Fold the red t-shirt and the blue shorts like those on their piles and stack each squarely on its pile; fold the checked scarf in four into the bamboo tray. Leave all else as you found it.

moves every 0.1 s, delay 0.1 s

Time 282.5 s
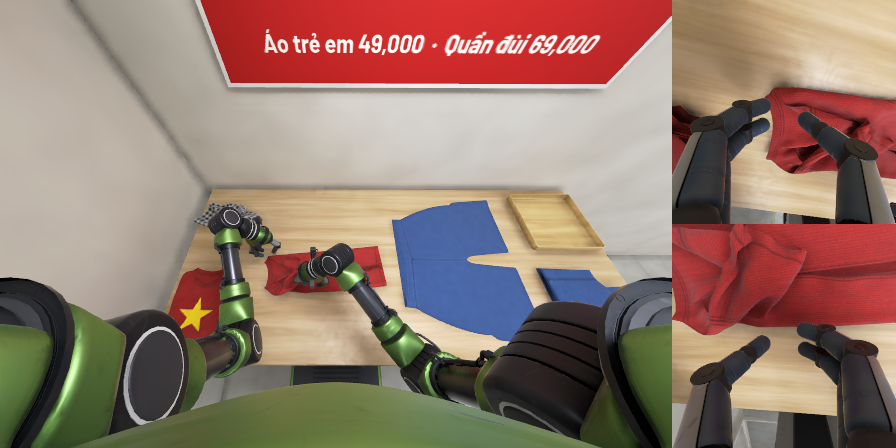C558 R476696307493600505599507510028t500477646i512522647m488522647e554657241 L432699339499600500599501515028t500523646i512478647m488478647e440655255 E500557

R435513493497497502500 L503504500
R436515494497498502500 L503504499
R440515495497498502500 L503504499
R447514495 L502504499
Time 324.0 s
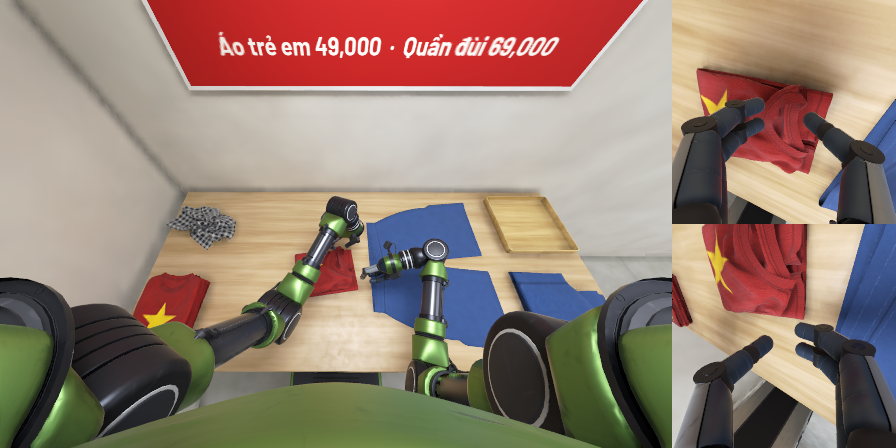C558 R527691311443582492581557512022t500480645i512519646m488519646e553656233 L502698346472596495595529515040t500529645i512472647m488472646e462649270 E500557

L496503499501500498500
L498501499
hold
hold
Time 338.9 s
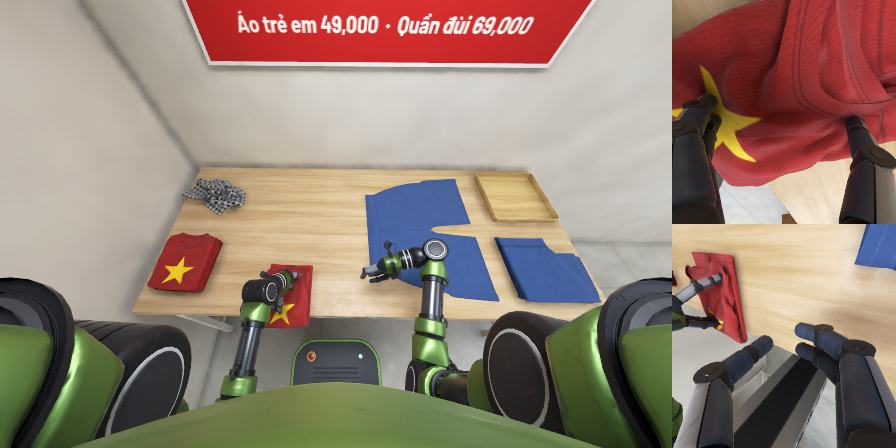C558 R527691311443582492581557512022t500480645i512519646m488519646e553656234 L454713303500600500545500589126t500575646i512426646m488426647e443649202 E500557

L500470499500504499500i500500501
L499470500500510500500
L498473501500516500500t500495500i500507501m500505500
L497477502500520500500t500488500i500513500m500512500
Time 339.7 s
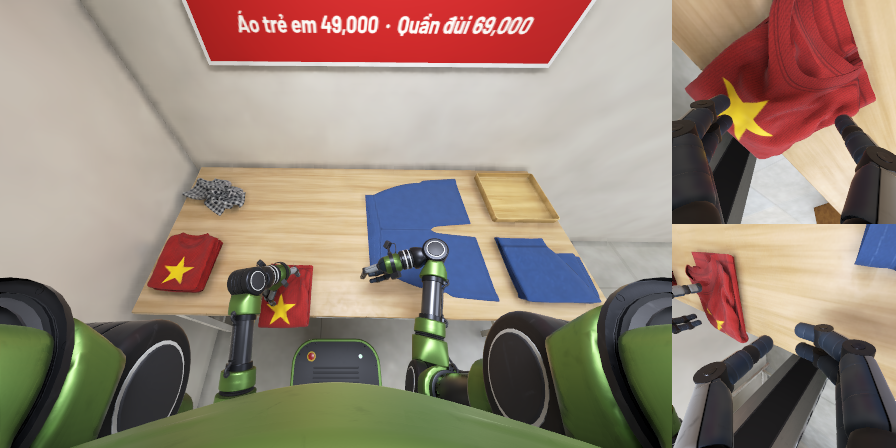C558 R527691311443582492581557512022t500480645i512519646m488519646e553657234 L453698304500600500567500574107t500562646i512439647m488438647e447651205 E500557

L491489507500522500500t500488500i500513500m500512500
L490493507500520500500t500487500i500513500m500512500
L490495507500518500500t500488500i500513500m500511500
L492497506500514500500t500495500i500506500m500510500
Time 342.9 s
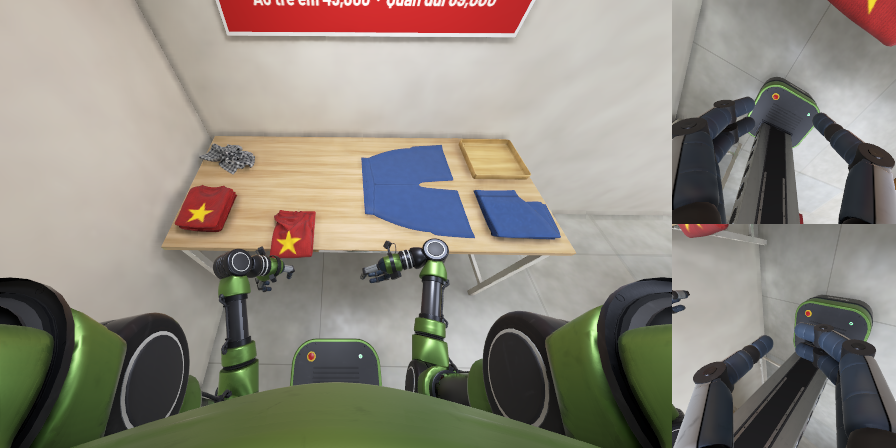C558 R527692311443582492581557512022t500480645i512519646m488519646e553656233 L448694308501600500590499544059t500539645i512462646m488462647e449654216 E500557

hold
hold
hold
hold
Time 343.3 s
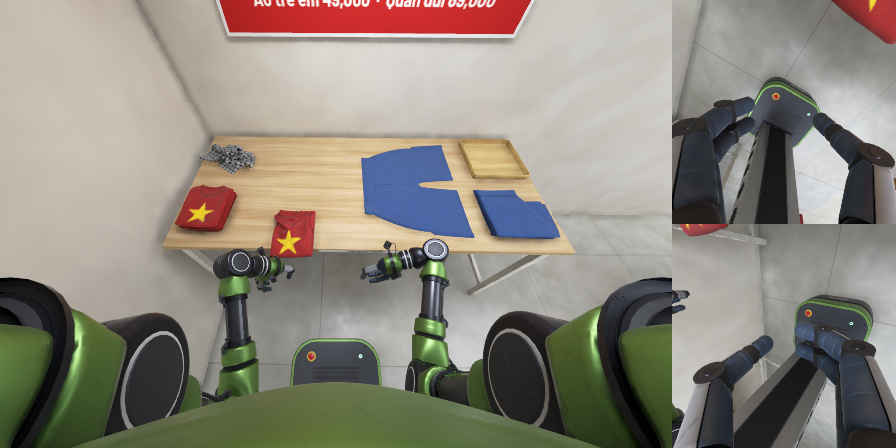C558 R527691311443582492581557512022t500480645i512519646m488519646e553657234 L448694308501600500590499544059t500539645i512462646m488462647e449654218 E500557

R500495499e500496500 L500495499e500496500
R500487498e500488500 L500487499e500488500
R500477498e500480500 L500477499e500480500
R500470499e500474500 L500470499e500475501
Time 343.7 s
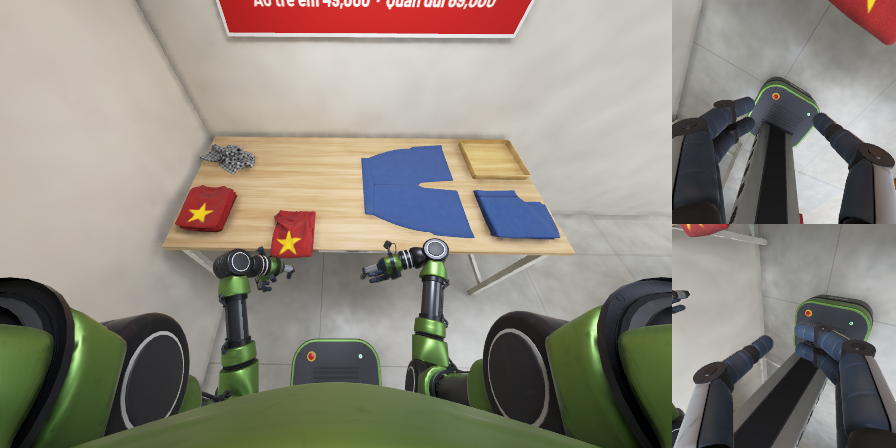C558 R527691311443582492581557512022t500480645i512519646m488519646e553656234 L448694308501600500590499544059t500539645i512462646m488462647e449654217 E500557

R500467499e500472500 L500467499e500473501
R500468499e500472500 L500468499e500472500
R500474499e500472500 L500474499e500472499
R500484499e500478500 L500484499e500477499
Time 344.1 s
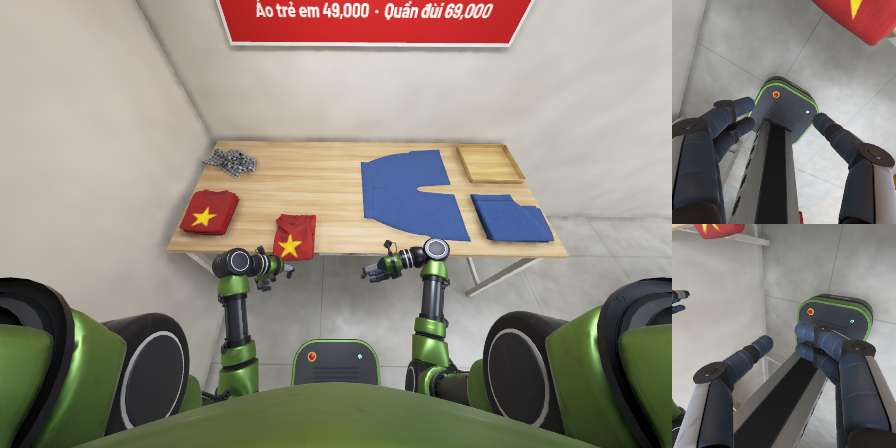C558 R527690311443582492581557512022t500480645i512519646m488519646e553656234 L448693308501600500590499544059t500539645i512462646m488462647e449654218 E500557

hold
hold
hold
hold
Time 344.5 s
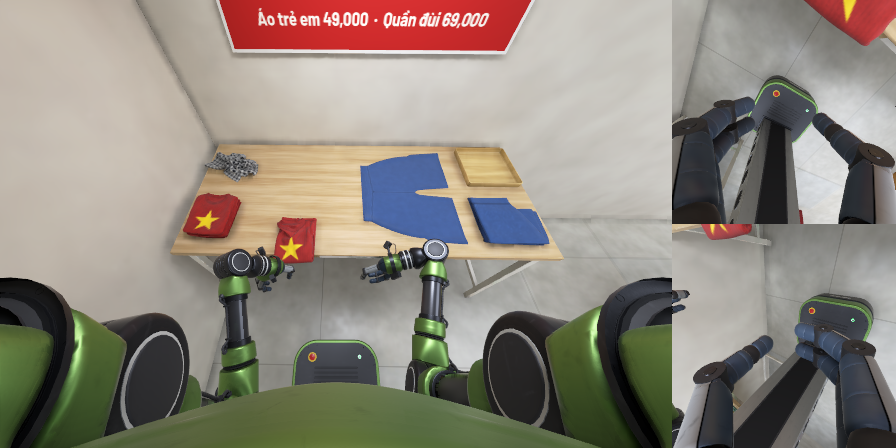C558 R527692311443582492581557512022t500480645i512519646m488519646e553657234 L448694308501600500590499544059t500539645i512462646m488462647e449654217 E500557

R496504500501500498500t500496500i500503500m500504500 L499501500502501501500t500498500i500502500m500502500
R491510501503500495500t500488500i500512500m500512500 L499504502504503502500t500494500i500505500m500505500
R486519504506500491500t500484500i500516500m500516500 L497509506507505504500t500498500i500502500m500502500
R483527507508499488500 L495513510509507506500t500491499i500507499m500507499
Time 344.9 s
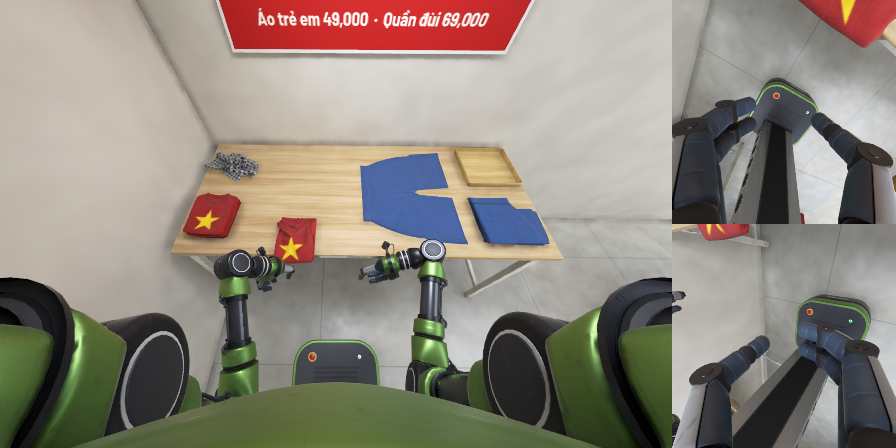C558 R526694311446584493583555513034t500474646i512525647m488525646e553656233 L447695309500600503591499542054t500536645i512465646m488465647e449654217 E500557

R482534509511498485500 L492516513512509508500t500501500i500499500m500499500
R483538510513497483500 L489517515513511510500t500502500m500499500
R484538510515495482500 L488518516514512511500
R486536509515494482500 L488518516514512512500
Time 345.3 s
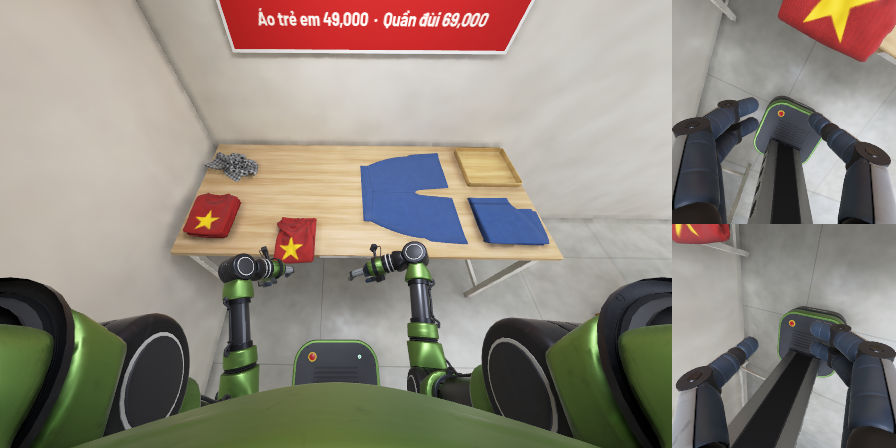C558 R520705315460592502590539520054t500464645i512535646m488535646e554656231 L445700313492599515594503533052t500535645i512465646m488466646e449654215 E500557

R487532509516493483500 L488517515514512512500
R489529508516492483500 L488516514514512512500
R490526507516491484500 L489515513513513513500
R490523507516490484500 L489514512513513513500
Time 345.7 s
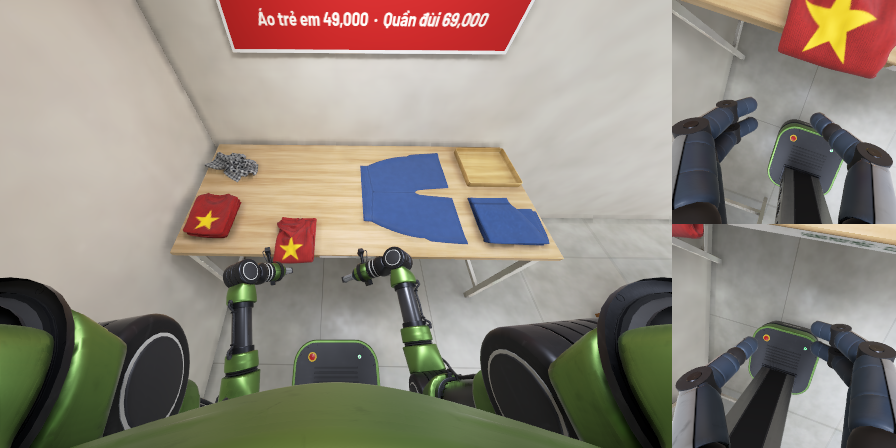C558 R517716318478596516593516533055t500464645i512535646m488535646e556656230 L441706319482593531597511521054t500536645i512465646m488465646e449653213 E500557

R490521507516489485500 L490513512512513514500
R490519507516488486500 L490512511512513514500
R491516507516487486500 L491512510511513514500
R491514507516487486500 L491511509511514514500
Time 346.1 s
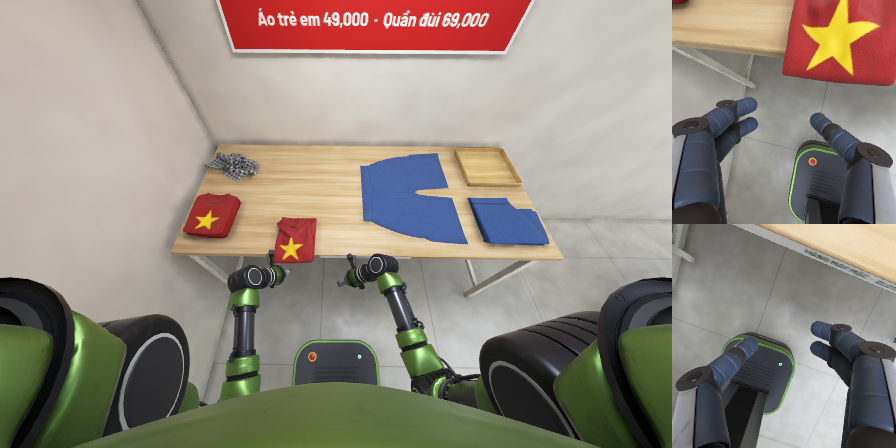C558 R514723321491595531589494545055t500464645i512535646m488535646e557656230 L437710323474585546597524509054t500536645i512464646m488465646e449653212 E500557

R490512507516486487500 L492510508511514514500
R490511508516486487500 L492510508510514514500
R489509508515486488500 L493510507509514514500
R488508508515485488500 L494509506509514514500
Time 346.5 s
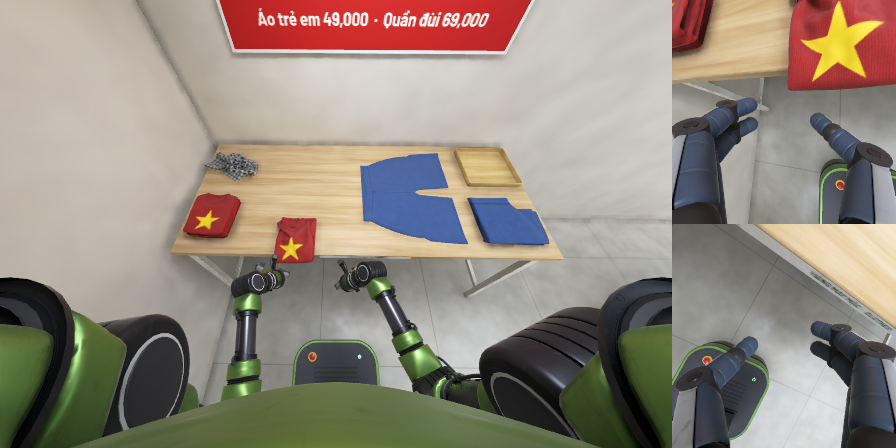C558 R511727324498589546579473555055t500464645i512535646m488535646e559656230 L434713327470575559592538498054t500536645i512464646m488465646e449652210 E500557

R487506508515485489500 L494509505508514515500
R487505507515484489500 L495508505508514515500
R486504507515484490500 L496508504508514515500
R485503507515484490500 L496508503508514515500
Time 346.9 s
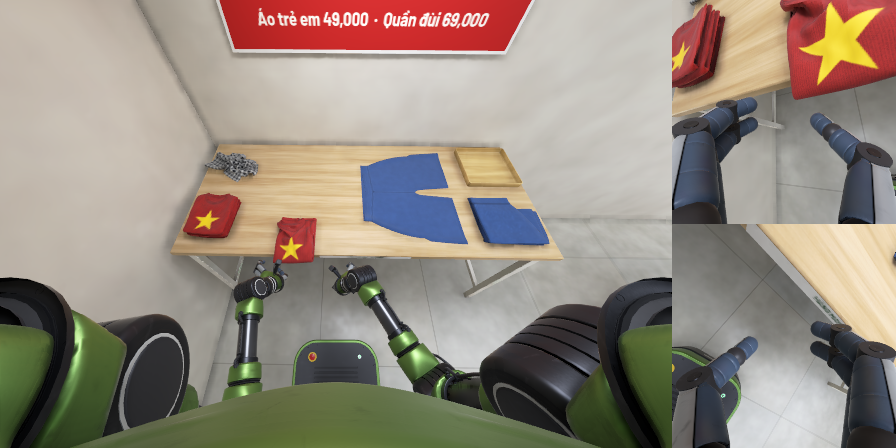C558 R507729327500580560565454561055t500464645i512535646m488535646e560656231 L432716329469564570584554489054t500536645i512464646m488465646e450652209 E500557

R484503506515483490500 L497508502507514515500
R483502506515483490500 L497508502506515515500
R482502506514483490500 L498508501506515515500
R482501505514482491500 L499508501506515515500
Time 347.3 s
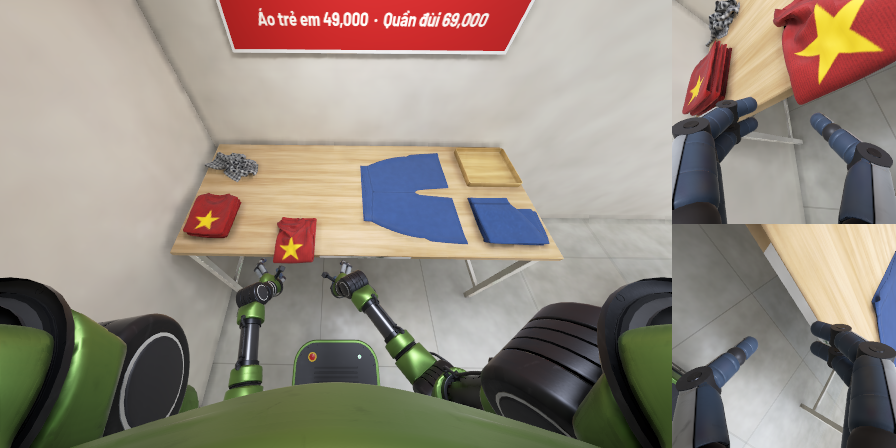C558 R502730330496569572547438562055t500464645i512535646m488535646e560656232 L431719330471553580571568481054t500536645i512464646m488465646e450652208 E500557

R481501504514482491500 L500508500505515515500
R481500503514482491500 L500508499505515516500
R480500503514482491500 L501509498504515516500
R479500502514482492500 L502509498504515515500
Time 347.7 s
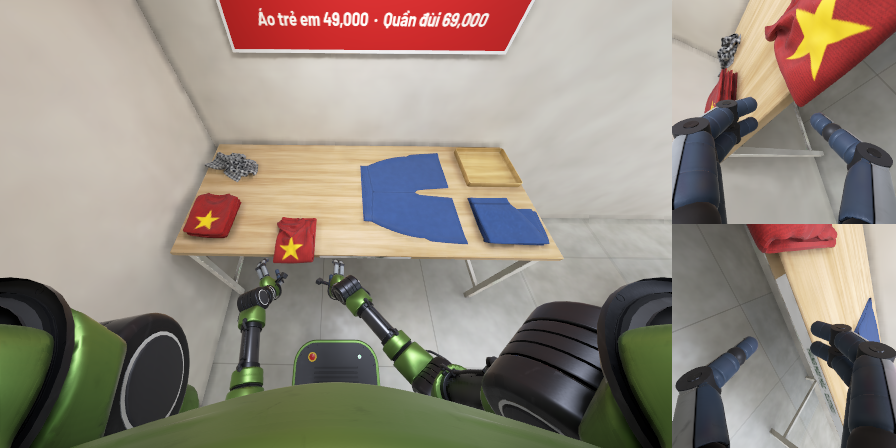C558 R496730331487558580528424559055t500464645i512535646m488535646e560656234 L431721331477544587555580474054t500536645i512464646m488465646e451651208 E500557

R478500501514481492500 L502509497504515515500
R477500500514481493500 L502510497504515515500
R476500498513481493500 L503510496504515515500
R476500497513481493500 L503511495503515515500
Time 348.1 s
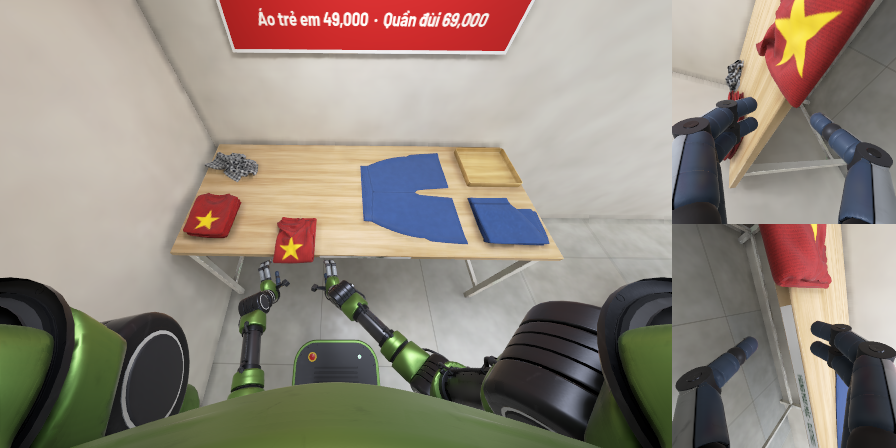C558 R489730332474547585510414550055t500464645i512535646m488535646e559656235 L432724330485537592536589470054t500536645i512464646m488465646e451651208 E500557

R476500495513481493500 L504511494503516516500
R477500494513481493500 L504511493502516515500
R479501494512482493500 L504510494502514514500
R481501494511483494500 L503510494502513513500
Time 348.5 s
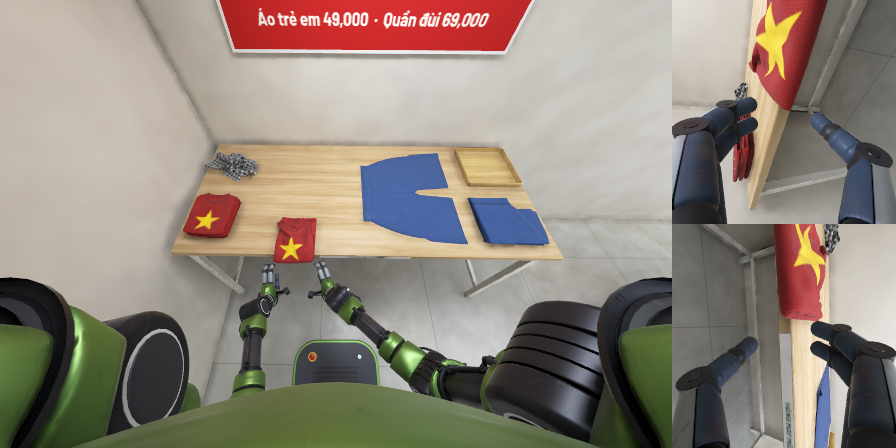C558 R481730331460537584493408538055t500464645i512535646m488535646e558657237 L433728329496532594515594468054t500536645i512464646m488465646e452651209 E500557

R485502496509487496500 L502508496501510510500
R490502498507490497500 L500506497501508508500
R494502499
hold
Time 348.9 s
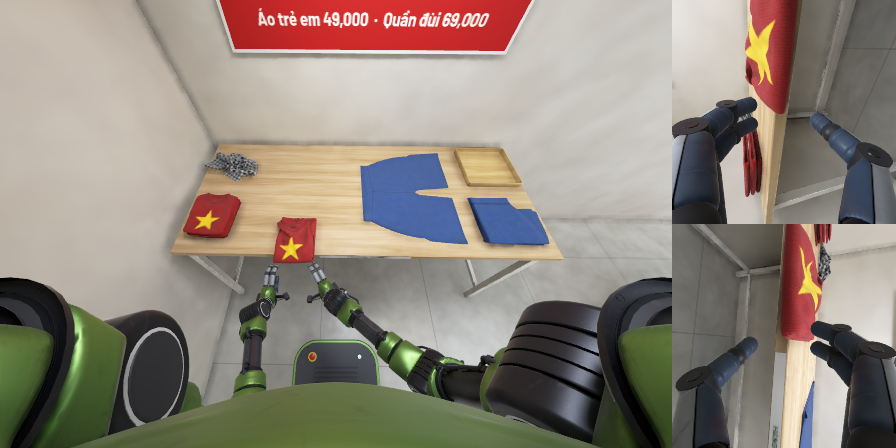C558 R476730330450531580484405527055t500464645i512535646m488535646e557657238 L434730328503531595501595469054t500536645i512464646m488465646e453652209 E500557

L500501499
R500500499500499500500
hold
hold
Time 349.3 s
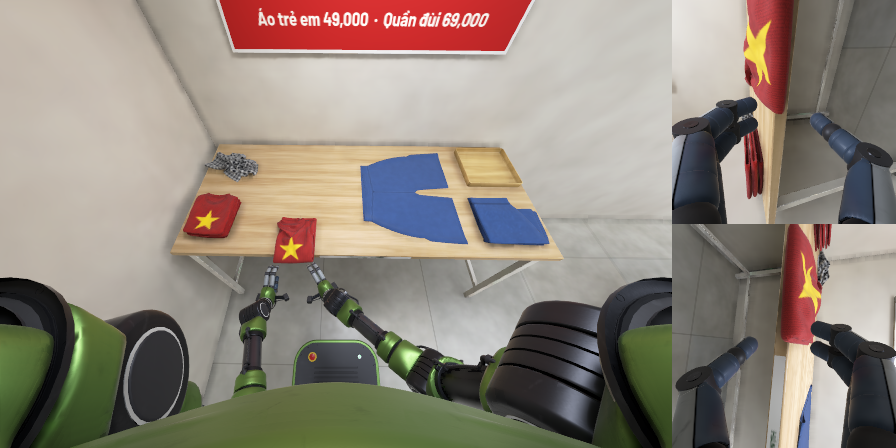C558 R475731330448531580483405526055t500464645i512535646m488535646e557657238 L434731328504531595499595469054t500536645i512464646m488465646e453652210 E500557

hold
R499499502t500501500 L500499502m500501500
R497500505t500505500i500496500m500497500 L501499505t500495500i500504500m500504500
R494500509t500501500i500499500m500500501 L501500510t500499500i500500501m500501500
R492500513t500506499i500495500m500495500 L502501514t500493499i500505499m500505499
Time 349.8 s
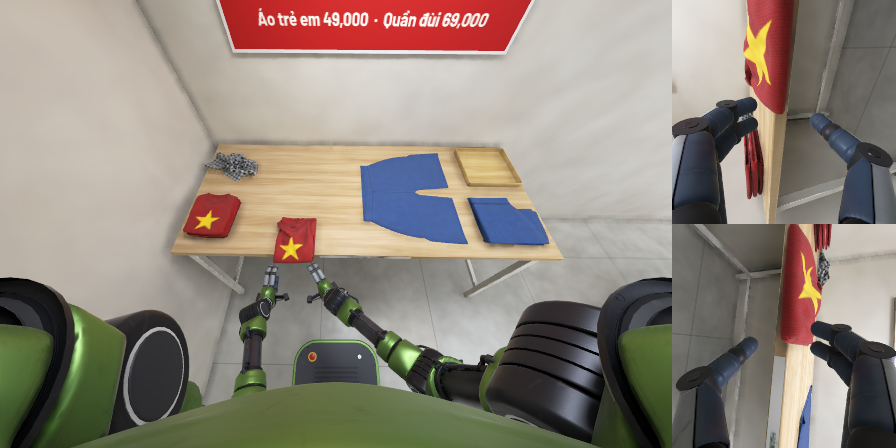C558 R475731330448531580483405526053t500465645i512535646m488535646e556657238 L434731328504531595499595469053t500536645i512465646m488466647e453652210 E500557

R489500517t500498500i500501500m500500501 L502501518t500501500i500499500m500499500
R488501519m500500499 L503501521i500500499
R487501521i500501500m500501500 L503501523i500499501
R487501521t500499500 L503501523
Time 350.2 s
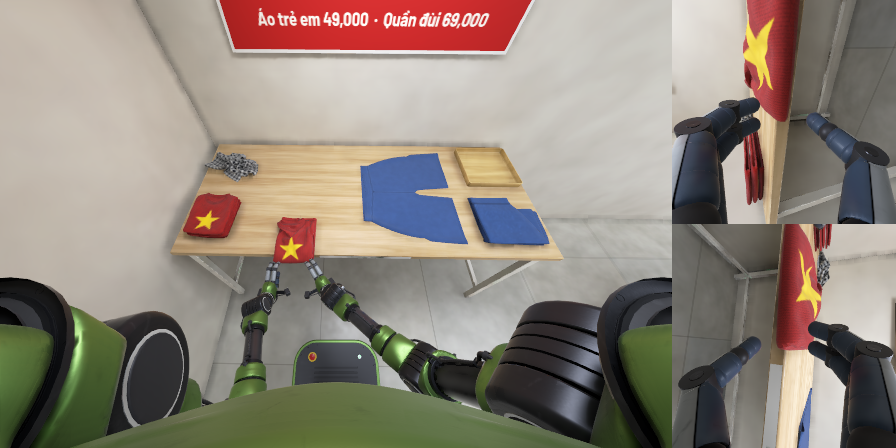C558 R472731335448531580483405526050t500466645i512533647m488533647e552657242 L434731334503531595499595469049t500533645i512467646m488467646e451653214 E500557

R487501520 L503501522
R488501517 L502501519
R491500513 L502500516
R493500510 L502500511
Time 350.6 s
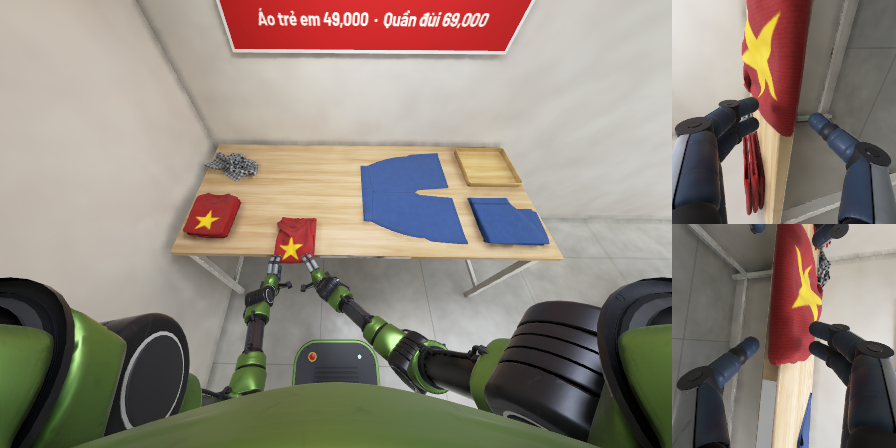C558 R467732342448531580483405526052t500465645i512534647m488534647e546656248 L435732341503531595499595469051t500535645i512466647m488466647e448655220 E500557

L501500507500500501500
hold
hold
hold
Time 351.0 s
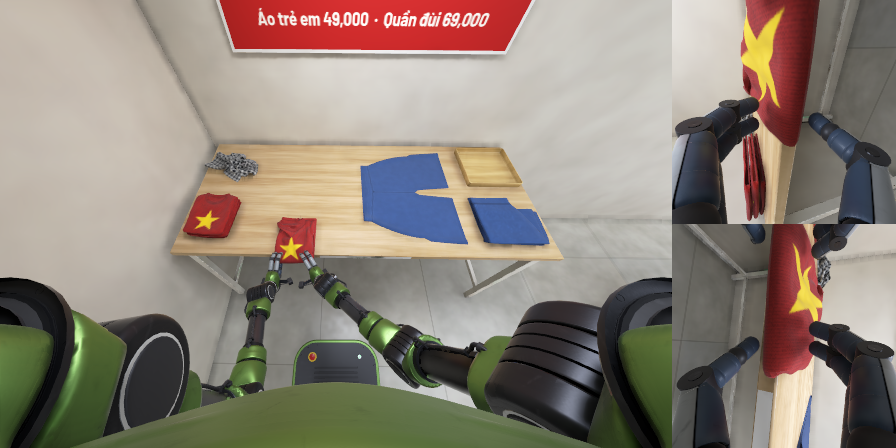C558 R466732344448531580483405526051t500465645i512534647m488534647e544655251 L435732344503531595499595469051t500535645i512466647m488466647e448655222 E500557

L501499499
hold
Rt500504500i500496500m500496500 Lt500496500i500505499m500504500
Rt500505500i500495500m500495500 Lt500495500i500506499m500505500
Ri500495500m500495500
Rt500505500i500495500m500495500 Lt500495500i500505500m500505500
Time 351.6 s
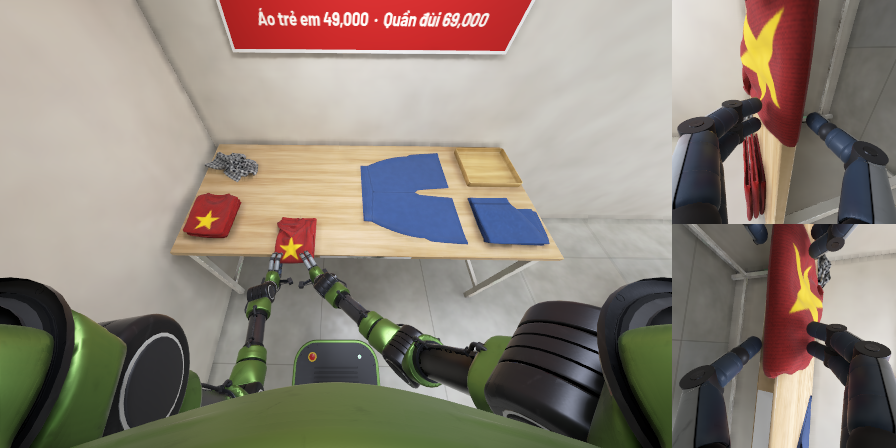C558 R466732344448531580483405526045t500469645i512531647m488531647e544655251 L435732344503531595499595469044t500531645i512470646m488469647e448655222 E500557

Rt500505500i500495500m500495500 Lt500495500i500504500m500505500
Rt500505500i500495500m500495500 Lt500495500i500504500m500505500
Rt500505500i500495500m500495500 Lt500495500i500504500m500505500
Rt500505500i500495500m500495500 Lt500495500i500504500m500505500
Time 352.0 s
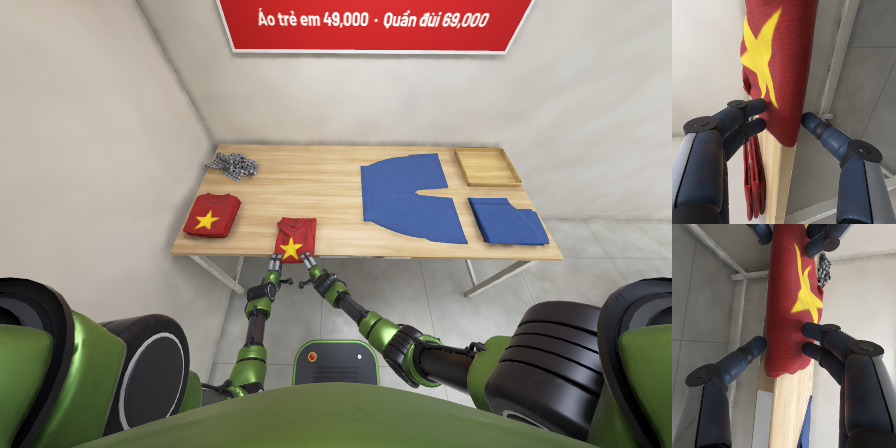C558 R466732344448531580483405526034t500474645i512525647m488525647e544655251 L435732344503531595499595469034t500526645i512475646m488475647e448655222 E500557

Rt500505500i500495500m500495500 Lt500495500i500504500m500505500
Rt500505500i500495500m500495500 Lt500495500i500504500m500505500
Rt500505500i500495500m500495500 Lt500496500i500504500m500505500
Rt500505500i500495500m500495500 Lt500495500i500504500m500505500
